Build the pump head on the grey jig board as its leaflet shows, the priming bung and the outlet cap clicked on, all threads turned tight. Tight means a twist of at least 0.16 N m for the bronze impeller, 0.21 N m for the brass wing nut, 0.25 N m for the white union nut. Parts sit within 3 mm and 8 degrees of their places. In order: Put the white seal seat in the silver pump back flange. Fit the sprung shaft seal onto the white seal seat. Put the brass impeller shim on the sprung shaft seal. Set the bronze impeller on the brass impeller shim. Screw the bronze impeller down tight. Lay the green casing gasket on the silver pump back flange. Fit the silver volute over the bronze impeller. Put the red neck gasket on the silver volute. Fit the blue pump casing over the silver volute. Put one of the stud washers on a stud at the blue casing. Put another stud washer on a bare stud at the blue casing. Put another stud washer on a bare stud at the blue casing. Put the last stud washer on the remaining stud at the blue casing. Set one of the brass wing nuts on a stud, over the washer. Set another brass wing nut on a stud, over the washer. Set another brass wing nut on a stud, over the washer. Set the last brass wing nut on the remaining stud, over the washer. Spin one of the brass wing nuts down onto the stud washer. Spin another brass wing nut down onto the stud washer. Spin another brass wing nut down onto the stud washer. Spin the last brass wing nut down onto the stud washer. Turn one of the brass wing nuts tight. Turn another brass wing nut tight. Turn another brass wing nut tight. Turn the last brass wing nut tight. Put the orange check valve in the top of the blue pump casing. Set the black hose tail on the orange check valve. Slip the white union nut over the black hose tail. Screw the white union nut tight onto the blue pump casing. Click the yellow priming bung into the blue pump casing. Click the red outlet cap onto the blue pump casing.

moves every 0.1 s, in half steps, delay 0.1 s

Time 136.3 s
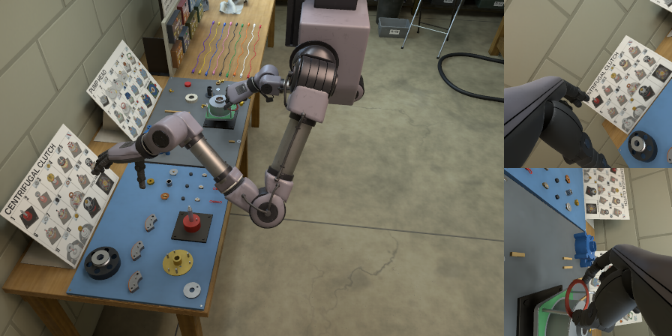C544 R474765621471581551411496455027t514517625i523572625m505545563r488542556l472540551e582726586 L410705453471594484590521462096t515512623i526395624m505394625r484394622l460398603e507713432

R439498584486566484500
R449508570488556489500
R462518552492542492500
R478524529493524494500
R491522512499510498500
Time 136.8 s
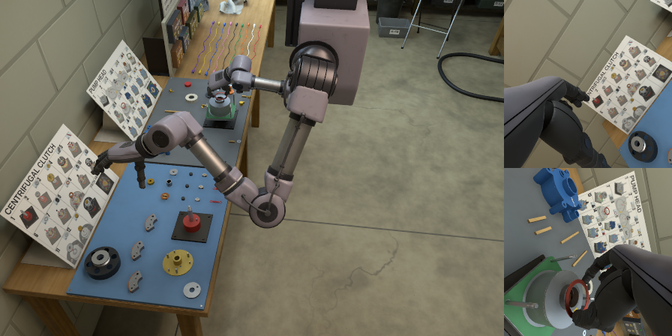C544 R463767638504588547400504501027t514517625i523572625m505545563r488542556l472540551e562731595 L410705453471594484590521462096t515512623i526395624m505394625r484394622l460398603e507713432

R499514504
R500506500500500500500
hold
R500500500
R498500500
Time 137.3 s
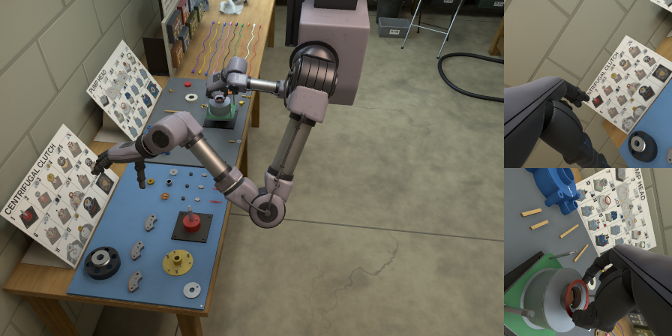C544 R462770640507588546400505505027t514517625i523572625m505545563r488542556l472540551e559731595 L410705453471594484590521462096t515512623i526395624m505394625r484394622l460398603e507713432

R496502501500500494500
R494506500497500487500
R496508499
R499508498
R502508499500500498500
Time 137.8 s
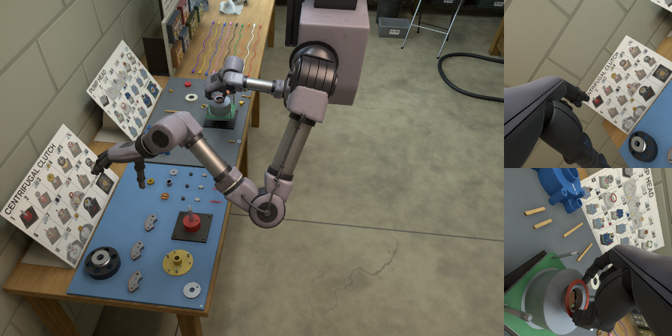C544 R461771640512588545401511505027t514517625i523572625m505545563r488542556l472540551e556731596 L410705453471594484590521462096t515512623i526395624m505394625r484394622l460398603e507713432

R500506500
R500506500t501508499i500493499r500501500
R500500500t502510499i499492499
hold
hold
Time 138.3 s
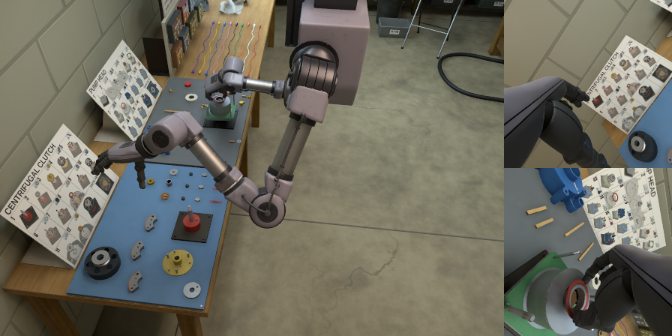C544 R461772639513588545401512505027t514517625i523572626m505545563r488543556l472540551e555731595 L410705453471594484590521462096t515512623i526395624m505394625r484394622l460398603e507713432

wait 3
R502500500t502507499i500495499m500500501
Rt501505499i500497499m500499502r500499502l500499501
R502502500i500496499m500499503r500498503l500499502
Rm500499503r500498503l500499503
R502502500m500500503r500499502
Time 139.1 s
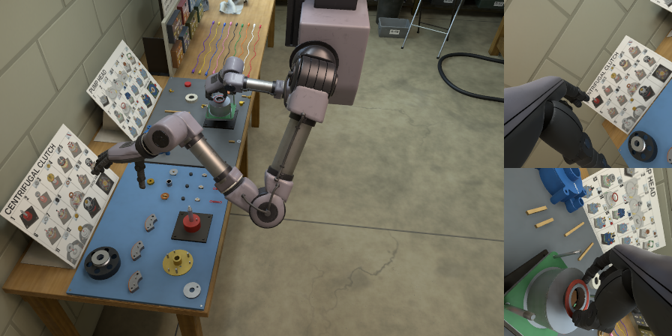C544 R461772640513588545401512505027t514516624i523572625m505544566r488541558l473539553e556731595 L410705453471594484590521462096t515512623i526395624m505394625r484394622l460398603e507713432

Rt501506499i500494499
Rt501507499m500501500
Rt501508499i500493499m500500498r500501499l500500499
Rt501506499i500494499
Rt500502500i500498500m500500501r500500499
Rt500499500i500501500r500499501l500500501
hold
Rt500499500i500502500
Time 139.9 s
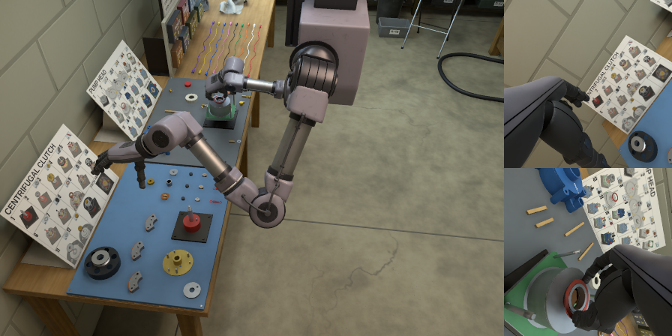C544 R462772640513588545401511505027t514516624i523572625m505544567r488541559l473539554e556731595 L410705453471594484590521462096t515512623i526395624m505394625r484394622l460398603e507713432

Rt500498500
Rt500496500i500504500
R500502500t500494500i501511500m500499502r500500502l500499501
Rt501492500i502516500m500499504r500499504l500499503
Ri502517500m500499505r500499505l500499504
Rt501497500i502515500m500500504
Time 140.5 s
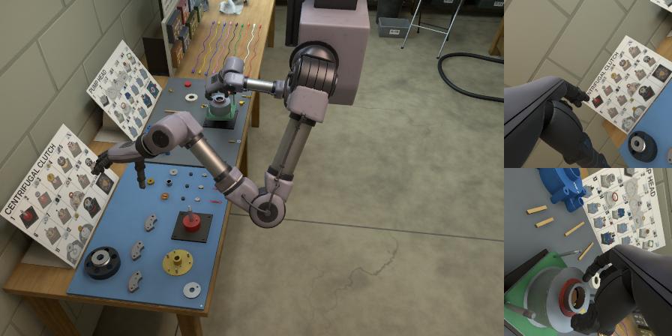C544 R462772640513588545401511505036t514509624i523579625m505543569r489541562l473538556e556731595 L410705453471594484590521462096t515512623i526395624m505394625r484394622l460398603e507713432

Ri501512500r500500502l500500502
Ri501510500m500500502r500500501
Ri500497500m500500501r500500501
Ri499492500
hold
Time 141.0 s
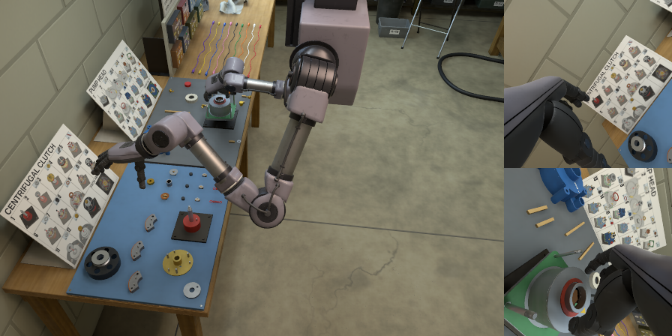C544 R462772640513588545401512505047t515506624i525594625m505543574r489540565l473538559e556731595 L410705453471594484590521462096t515512623i526395624m505394625r484394622l460398603e507713432

Ri500495500
hold
Ri500497501
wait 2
R502500500
R502494500
R500480500
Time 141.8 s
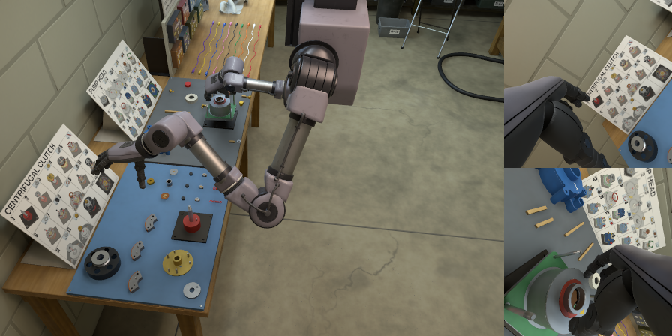C544 R462772640513588545401511505043t515506624i524585626m505543574r489540566l473538559e556731595 L410705453471594484590521462096t515512623i526395624m505394625r484394622l460398603e507713432

R500466500
R500462500i500501499
R500468500
R500480500i500501500
hold
